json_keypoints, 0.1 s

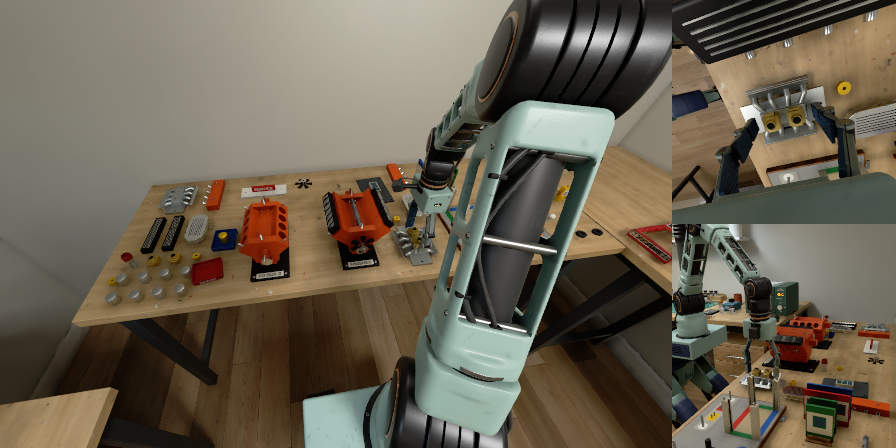R 458 -182 847, -1 0 -100, 100 0 -1, 92. Base. Camera 0 123 1392, 70 -11 -71, -15 -99 0
{"arm": {"points": [458.8, -181.9, 967.2, 401.4, -181.6, 847.9, 513.6, -182.1, 846.6]}, "base": [0.0, 0.0, 0.000]}

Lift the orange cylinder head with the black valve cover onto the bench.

{"arm": {"points": [459.3, -178.9, 999.2, 403.3, -178.7, 879.9, 512.4, -181.1, 878.6]}, "base": [0.0, 0.1, 0.000]}
